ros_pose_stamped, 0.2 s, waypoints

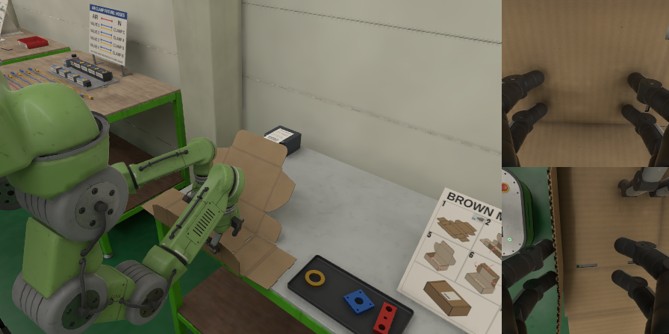R 457 -89 868, 14 25 -96, 99 3 15, 56, tips 19 -37 146, 18 36 147, -18 35 146, -18 -37 147. L 533 50 818, 3 -1 -100, -3 100 -1, 79, tips 19 48 147, 18 -47 147, -18 -48 147, -18 47 147. Base. Camera -73 -672 1614, 63 56 -54, 67 -75 0
right_pose: {position: {x: 0.4569, y: -0.0888, z: 0.8683}, orientation: {x: -0.683, y: -0.717, z: -0.137, w: 0.036}}
right_gripper: {position: 0.0564}
right_thumb: {thumb_x: 0.0186, thumb_y: -0.0366, thumb_z: 0.1465}
right_index: {index_x: 0.0184, index_y: 0.0358, index_z: 0.1467}
right_middle: {middle_x: -0.0184, middle_y: 0.0354, middle_z: 0.1463}
right_ring: {ring_x: -0.0184, ring_y: -0.0371, ring_z: 0.1466}
left_pose: {position: {x: 0.5327, y: 0.0496, z: 0.8177}, orientation: {x: -0.014, y: 1.000, z: -0.005, w: 0.017}}
left_gripper: {position: 0.0787}
left_thumb: {thumb_x: 0.0187, thumb_y: 0.0475, thumb_z: 0.1468}
left_index: {index_x: 0.0184, index_y: -0.0472, index_z: 0.1467}
left_middle: {middle_x: -0.0184, middle_y: -0.0478, middle_z: 0.1466}
left_ring: {ring_x: -0.0184, ring_y: 0.0470, ring_z: 0.1467}
base: {forward: 0.0000, left: 0.0000, turn_left: 0.000}

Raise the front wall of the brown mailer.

right_pose: {position: {x: 0.4308, y: -0.0957, z: 0.8579}, orientation: {x: -0.683, y: -0.718, z: -0.130, w: 0.035}}
right_gripper: {position: 0.0601}
right_thumb: {thumb_x: 0.0186, thumb_y: -0.0375, thumb_z: 0.1465}
right_index: {index_x: 0.0184, index_y: 0.0380, index_z: 0.1467}
right_middle: {middle_x: -0.0184, middle_y: 0.0374, middle_z: 0.1464}
right_ring: {ring_x: -0.0184, ring_y: -0.0365, ring_z: 0.1467}
left_pose: {position: {x: 0.5297, y: 0.0513, z: 0.7991}, orientation: {x: -0.018, y: 1.000, z: -0.001, w: 0.018}}
left_gripper: {position: 0.0801}
left_thumb: {thumb_x: 0.0187, thumb_y: 0.0477, thumb_z: 0.1475}
left_index: {index_x: 0.0184, index_y: -0.0474, index_z: 0.1479}
left_ring: {ring_x: -0.0184, ring_y: 0.0454, ring_z: 0.1471}
